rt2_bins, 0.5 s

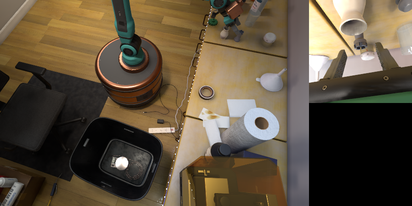R 746 34 931, 67 3 -74, -5 100 0, 60. Camera 553 -874 1707, -15 39 -91, 96 29 -4

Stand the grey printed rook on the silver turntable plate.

0 128 127 127 128 128 128 115
